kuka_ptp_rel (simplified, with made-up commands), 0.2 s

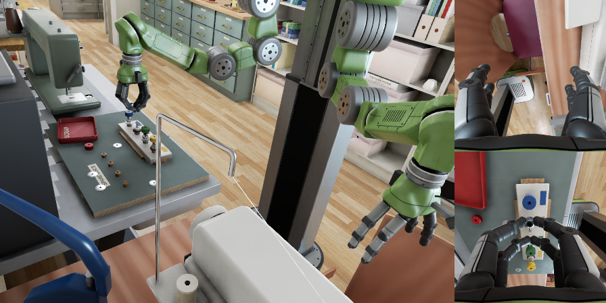R joints 18 -18 77 57 112 158 -85, 465 -316 132, 0 1 -100, -100 2 0, 8, tips 18 -12 146, 18 11 146, -18 6 143, -18 -6 143. L joints 53 -17 95 38 114 155 -135, 332 527 181, 0 0 -100, 96 -28 0, 126, tips 18 74 147, 18 -74 147, -18 -74 147, -18 74 147. Torso joints 670. Base. Camera 904 659 625, -58 -63 -52, -78 61 12

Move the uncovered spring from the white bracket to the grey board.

R: PTP_REL {A1 5.49, A2 4.12, A3 -2.65, A4 -2.39, A5 2.35, A6 -2.66, A7 -3.15}
R: GRIP(0.0)
L: PTP_REL {A1 0.02, A2 0.05, A3 -0.05, A4 -0.02, A5 0.02, A6 -0.01, A7 0.00}
